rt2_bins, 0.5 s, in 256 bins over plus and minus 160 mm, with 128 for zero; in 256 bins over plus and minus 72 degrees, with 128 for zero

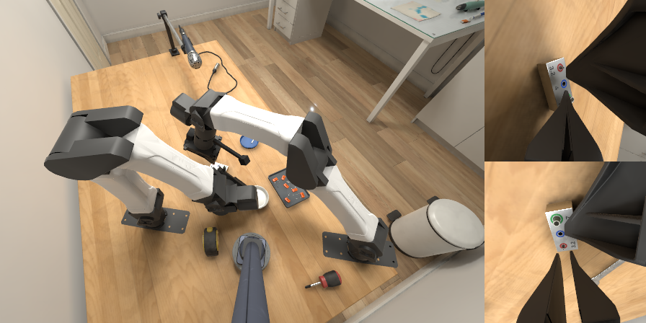R 261 158 48, 7 26 -96, -98 17 -3, 13. L 242 134 31, 77 3 -64, 55 -53 65, 0. Camera -92 10 631, 53 8 -85, 15 -99 0

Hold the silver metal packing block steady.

0 125 122 150 128 128 127 212 111 125 164 128 128 128 255
